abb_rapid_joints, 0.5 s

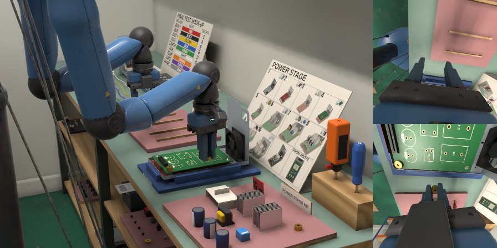R joints -20 4 101 0 -104 -84, 436 -89 93, 0 0 -100, 97 24 0, 16. L joints 7 -8 122 0 -113 -97, 368 252 137, 0 0 -100, 100 0 0, 50. Torso joints 729. Base. Camera -138 -1462 704, 33 88 -33, 93 -36 -3
T_ROB_R: MoveAbsJ [-19.7,3.8,100.6,-0.2,-104.4,-84.3], vmax, fine, tool0;
T_ROB_R: g_MoveTo 16.2;
T_ROB_L: MoveAbsJ [7.1,-8.3,121.5,-0.1,-113.3,-97.0], vmax, fine, tool0;
T_ROB_L: g_MoveTo 50.1;
Set_torso [728.9];
Set_base [0.0,0.0,0.0];

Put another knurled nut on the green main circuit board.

T_ROB_R: MoveAbsJ [-35.1,2.8,101.7,0.1,-104.4,-120.2], vmax, fine, tool0;
T_ROB_R: g_MoveTo 8.7;
Set_base [0.1,-0.1,0.0];
